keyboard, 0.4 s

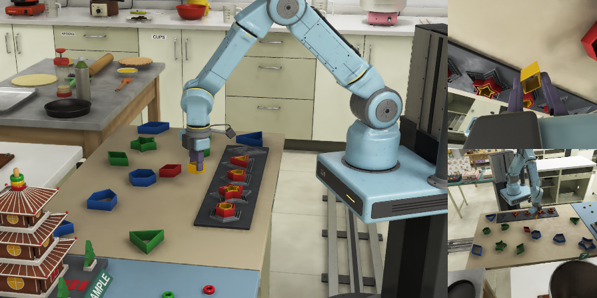R -66 652 1578, 0 100 0, -53 0 85, 27. Base. Camera 1527, 0 36 93, 100 0 0

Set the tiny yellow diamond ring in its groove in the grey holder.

> d52 r3 w93 e3 x5
